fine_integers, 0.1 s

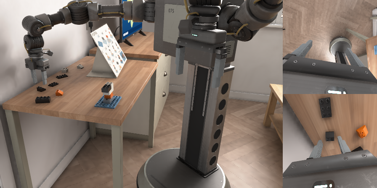R 608 -512 52, 0 0 -100, -54 84 0, 50. L 459 371 307, 0 0 -100, 0 -100 0, 110. Base. Camera 952 759 516, -58 -72 -40, -79 62 2
60788,-51237,5219,-8849,30143,14,4972,45885,37109,30728,-31409,-14,-4,11000,0,0,0

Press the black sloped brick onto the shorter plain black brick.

60810,-51256,5077,-6204,30804,18,4972,45916,37108,30763,-31410,-14,-8,11000,-26,0,4
